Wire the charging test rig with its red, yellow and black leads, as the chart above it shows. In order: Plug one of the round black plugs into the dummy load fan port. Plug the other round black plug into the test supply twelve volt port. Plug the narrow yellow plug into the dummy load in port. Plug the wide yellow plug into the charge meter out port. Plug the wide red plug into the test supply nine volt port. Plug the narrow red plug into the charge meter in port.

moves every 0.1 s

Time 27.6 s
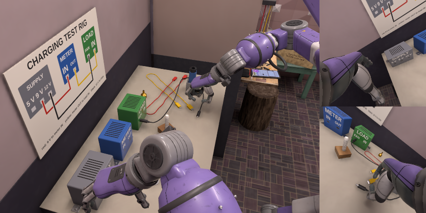C539 R541669465501600499407502536012t518528607i518566608m506543574r490540566e628609493 L478633334499600501599501488096t515512623i521394624m504394625r487393622e544615275

R508507504501493502500
R504503501
hold
R500501500500500500500
hold
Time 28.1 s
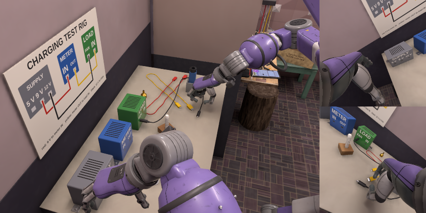C539 R542670466500600500405500532012t518528607i518566608m506543574r490540566e632608493 L478633334499600501599501488096t515512623i521394624m504394625r487393622e544615275

hold
hold
R499505497
R497511494
R496518491
R496521489
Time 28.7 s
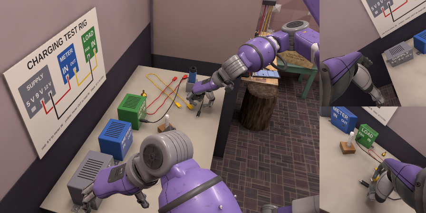C539 R541674463500600500405500532012t518528607i518566608m506543574r490540566e629611493 L478633334499600501599501488096t515512623i521394624m504394625r487393622e544615275

R497517492
R498511497
R500509499
R500508500
R500507500e498499500
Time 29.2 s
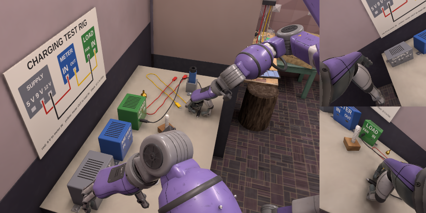C539 R541681461500600500405500532012t518528607i518566608m506543574r490540566e627614492 L478633334499600501599501488096t515512623i521394624m504394625r487393622e544615275

R500506500
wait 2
Rt499500500
hold
Rt500503500i500498501
Rt500505500i500495501
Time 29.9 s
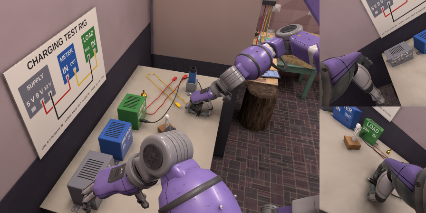C539 R540682461500600500405500532010t517529607i518565608m506543574r490540566e626614492 L478633334499600501599501488096t515512623i521394624m504394625r487393622e544615275

Ri500495500
Ri500495500
Rt500502500i500495500
hold
Rt500502500i500495501
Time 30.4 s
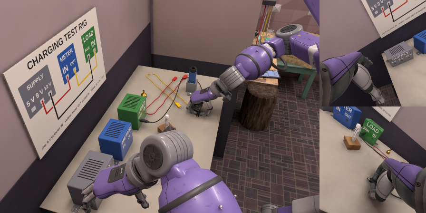C539 R540682461500600500405500532002t517533607i518558608m506543574r490540566e626614492 L478633334499600501599501488096t515512623i521394624m504394625r487393622e544615275

Rt500500499i500499499
Rt501502498i501497498m500500498r500500498
Rt501505496i501495496m500500497r500500497
Ri501496498m500500497
Rt501506497i501495498m500500497r500500497
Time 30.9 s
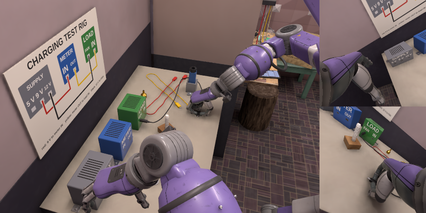C539 R541683461500600500405500532000t518535605i519557606m507543571r490540563e626614492 L478633334499600501599501488096t515512623i521394624m504394625r487393622e544615275

Rt500505498m500500497r500500497
Rm500500497
Rm500500497r500500497
R500499500
R500494500t501505498i501494498m500500497r500501497
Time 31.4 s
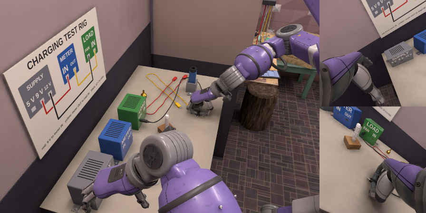C539 R541682461500600500405500532000t517535605i519557607m507543567r490541559e626614492 L478633334499600501599501488096t515512623i521394624m504394625r487393622e544615275

R500485501
R501472502t501506498m500500497r500501498
R502461504
R503453506
R504449508m500501499r500501499
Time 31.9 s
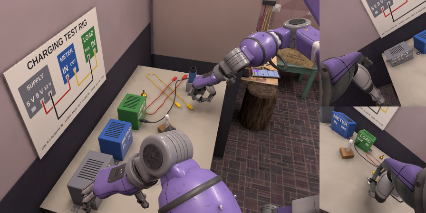C539 R542663463500600500405500532000t518535606i519556608m507543564r490542557e630608493 L478633334499600501599501488096t515512623i521394624m504394625r487393622e544615275

R505451513
R506453520
R507458527
R508462533
R508465536
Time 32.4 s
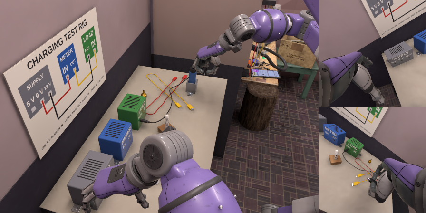C539 R545639477500600500405500532001t518535606i519556608m507544563r490543556e639600493 L478633334499600501599501488096t515512623i521394624m504394625r487393622e544615275

R508469534
R506478525
R503486516
R501494507
R500498502
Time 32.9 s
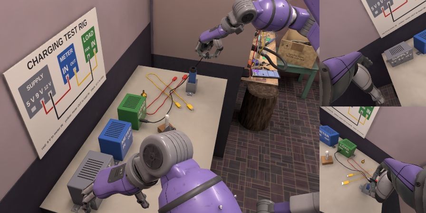C539 R547631487500600500405500532001t518535606i519556608m507544563r490543556e643598493 L478633334499600501599501488096t515512623i521394624m504394625r487393622e544615275

hold
hold
B502500500
B512499500
B528498500
B542498500
